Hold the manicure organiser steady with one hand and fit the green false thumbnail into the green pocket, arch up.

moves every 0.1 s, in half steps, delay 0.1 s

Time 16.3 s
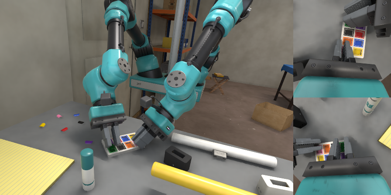C521 R483574347532573440412500453014 L498577354435568466454500589008

hold
hold
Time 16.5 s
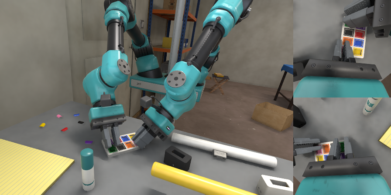C521 R483575347532573440412500453014 L498577354435568466454500589008

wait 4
R502502499
hold
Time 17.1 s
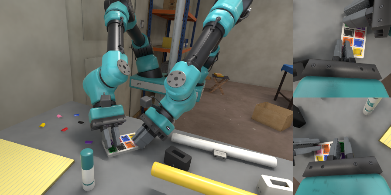C521 R483575347532573440412500453014 L498577354435568466454500589008

hold
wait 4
R500500500501500502504
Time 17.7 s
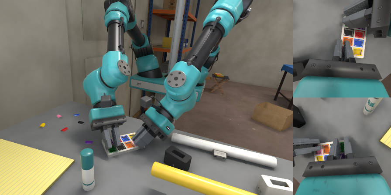C521 R483575347532573440412500453014 L498577354435568466454500589008

hold
R500498500
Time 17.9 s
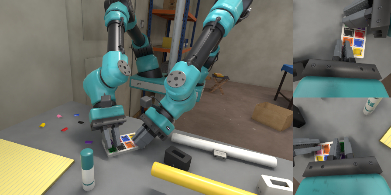C521 R483575347532573440412500453017 L498577354435568466454500589008

R498494501
R498484501
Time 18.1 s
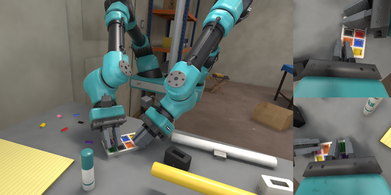C521 R483575347532573440412500453018 L498577354435568466454500589008

R497474503
R493466505 L499500498500500500507
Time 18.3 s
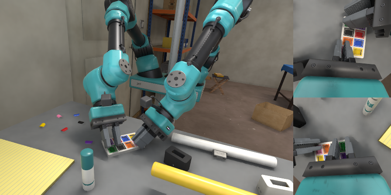C521 R483574347532573440412500453018 L498577354435568466454500589008

R488464507
R487464510500500500505 L500500500
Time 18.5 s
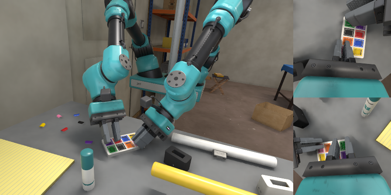C521 R482570347532573440412500453018 L498577354435568466454500589012

R483462511
R483464511500498500510 L503496501
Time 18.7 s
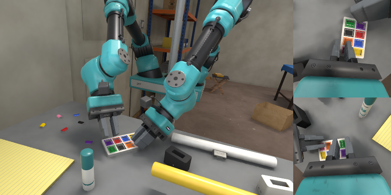C521 R481566348532573440412500453020 L498577354435568466454500589015

R481466512 L503486501
R480468515500500500507 L508468503
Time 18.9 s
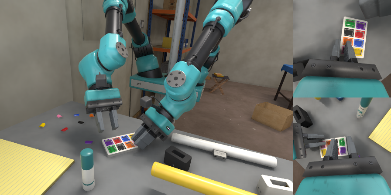C521 R480563349532573440412500453028 L498577354435568466454500589015

R478466514 L519450509
R480468515500500500506 L532438515500500500511
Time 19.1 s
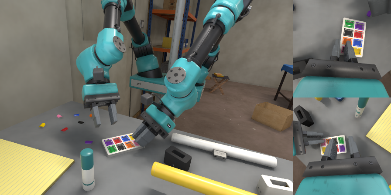C521 R478560351532573440412500452034 L498575355435568467454500589015

R482472514 L543434519
R485478511500500500507 L548438521500500500520
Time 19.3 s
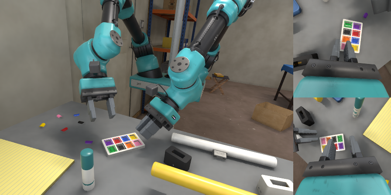C521 R475555353532573440412500453043 L502567356435568466454500589018

R488484507 L549446523
R493492505 L541458520500500500515
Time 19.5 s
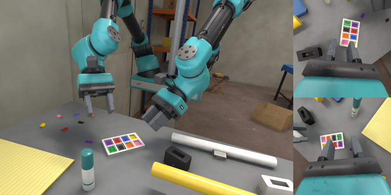C521 R473553354532573440412500453047 L506562358435568466454500589030

L527474513
L516486506
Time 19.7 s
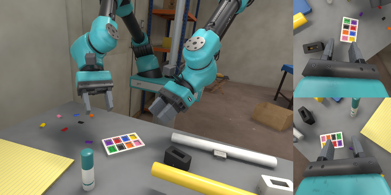C521 R472551355532573440412500453050 L512556361435568466454500589047

hold
hold
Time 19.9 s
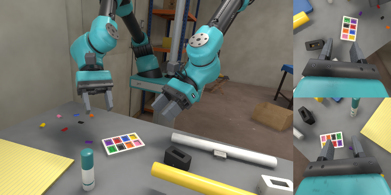C521 R472551355532573440412500453050 L514554361435568466454500589050

hold
hold
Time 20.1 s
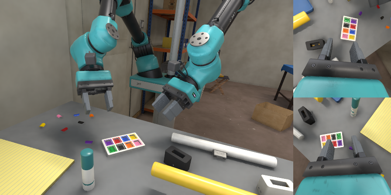C521 R472551355532573440412500453050 L514554361435568466454500589050

hold
hold
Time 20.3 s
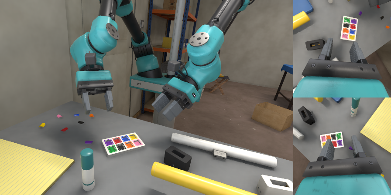C521 R472551355532573440412500453050 L514554361435568466454500589050

hold
hold
